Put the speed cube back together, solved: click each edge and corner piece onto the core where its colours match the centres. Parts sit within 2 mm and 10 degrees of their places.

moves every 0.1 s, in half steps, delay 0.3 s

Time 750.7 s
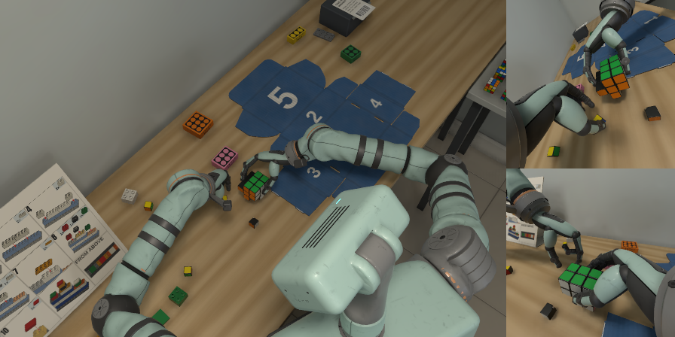C558 R494783412457571444421500561050t513509604i520571605m505571605e603755402 L477785407522597497484501401018t513482604i513440606m505463562e429753320

R500498497t504542486i498478496m499478494 L487498506499480493500
L491498505500492497500
Rt503541487m499479494 L494498502
L497496500
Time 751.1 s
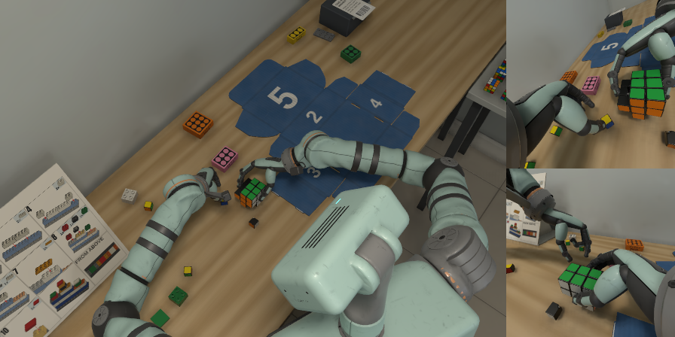C558 R493785410457571444421500561050t513509604i520571605m506571605e602756401 L472786410533594505514500401018t513482604i513440606m505463562e429756318

hold
hold
hold
R504506492502502499500 L509510495
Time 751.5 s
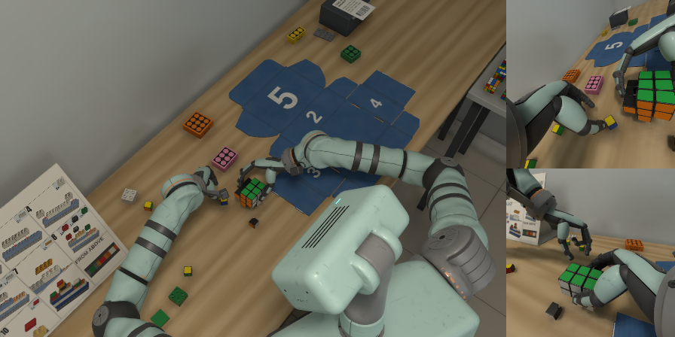C558 R493785410457571444421500561050t512509604i520571605m505571605e602756401 L471786411534594506516500401018t513482604i513440606m505463562e429756318

R505516483504502499500 L515524493
R506522472503502500500 L516532492
R505522465 L516536492t500498500i500504500
R505516468 L511532494t500496500i500506500
R503508475502500499500 L503522497t500496500i500506500
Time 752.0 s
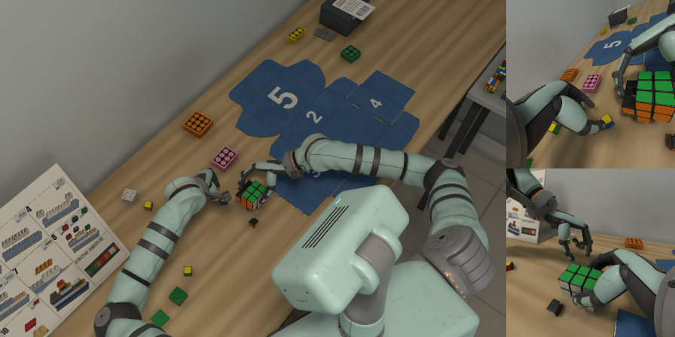C558 R494787409456572445421499562050t512509604i520571605m505571605e603757401 L472789410534594506516500401018t513482604i513440606m505463562e430758317

R501500479504500499500 L502510499t500496500i500506500
R502494483511500501500 Lt500496500i501506500
R503488482525500503500 Li501506500
R502484477539500504500 L500494497t500499500i500503499
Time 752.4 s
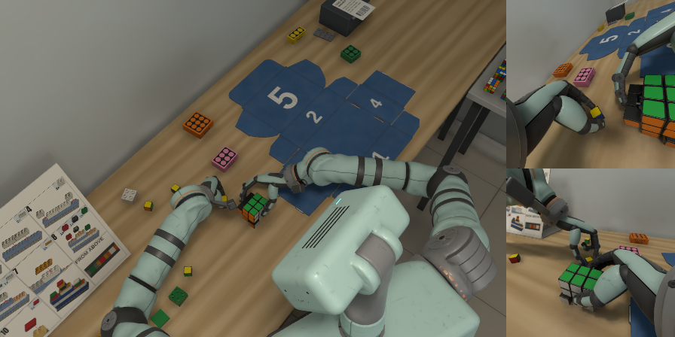C558 R494792402456572446422499562050t512509604i520571605m505571605e605761398 L475796409534594506516500401012t513479604i513444606m505463562e433762316

R501482473548500505500 L502484496500502503500t500497499i500505498
R503482472553500505500 L503474495501504507500t501492498i501508497m500500498
R503484469555502504500 L501462492504510517500t501489497i502511496m500500497
R503488469555504504500 L497456487504518527500
